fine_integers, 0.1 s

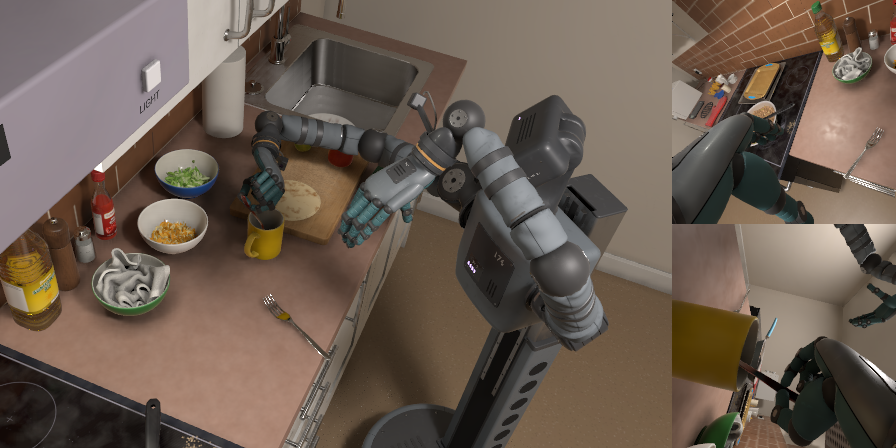R 485 -346 142, 81 43 -41, -39 90 17, 0, tips 18 35 106, 19 54 108, 6 44 67, -10 42 59, -22 41 54. L 382 -20 367, 0 0 -100, -100 0 0, 96, tips 15 12 123, 21 -106 124, 4 -106 125, -13 -107 122, -28 -104 102. Camera 868 664 1116, -38 -63 -68, -90 41 12
48520,-34574,14240,-3002,19936,4363,0,1792,3505,10644,1895,5426,10771,623,4386,6659,-976,4190,5893,-2161,4076,5359,38235,-1962,36677,22224,-22176,-36,9600,1504,1196,12310,2112,-10563,12425,397,-10616,12531,-1257,-10692,12153,-2815,-10435,10223

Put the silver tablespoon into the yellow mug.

48521,-34564,14270,-3001,19937,4360,0,1794,3352,10645,1894,5578,10775,620,4389,6652,-982,4208,5890,-2114,4027,5390,38210,-1976,36685,22223,-22179,-13,9600,1504,1196,12310,2112,-10563,12425,397,-10616,12531,-1257,-10692,12153,-2815,-10435,10223
